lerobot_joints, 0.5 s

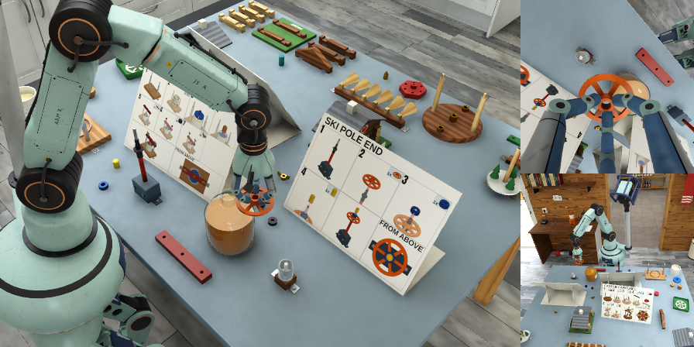R joints 20 10 113 2 50 -142, 389 -145 255, 0 -1 -100, -50 86 -1, 19, tips 0 -19 146, 14 8 146, -15 9 146. Torso joints 286. Base. Camera 52 -941 1169, 29 65 -70, 91 -41 0
{"j1.pos": 20.1, "j2.pos": 10.3, "j3.pos": 112.8, "j4.pos": 2.4, "j5.pos": 50.0, "j6.pos": -141.7, "grip.pos": 14, "thumb_x.pos": 0.0, "thumb_y.pos": -19.4, "thumb_z.pos": 146.0, "index_x.pos": 14.2, "index_y.pos": 8.2, "index_z.pos": 145.8, "middle_x.pos": -14.9, "middle_y.pos": 8.8, "middle_z.pos": 145.5, "t1.pos": 285.9, "forward.pos": 0.0, "left.pos": 0.0, "turn_left.pos": 0.0}

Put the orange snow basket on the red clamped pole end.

{"j1.pos": 5.9, "j2.pos": -2.2, "j3.pos": 124.5, "j4.pos": 0.2, "j5.pos": 50.8, "j6.pos": -140.6, "grip.pos": 3, "thumb_x.pos": 0.0, "thumb_y.pos": -8.0, "thumb_z.pos": 141.1, "index_x.pos": 1.7, "index_y.pos": 0.4, "index_z.pos": 138.9, "middle_x.pos": -2.7, "middle_y.pos": 0.1, "middle_z.pos": 138.5, "t1.pos": 285.8, "forward.pos": 0.0, "left.pos": 0.1, "turn_left.pos": 0.0}
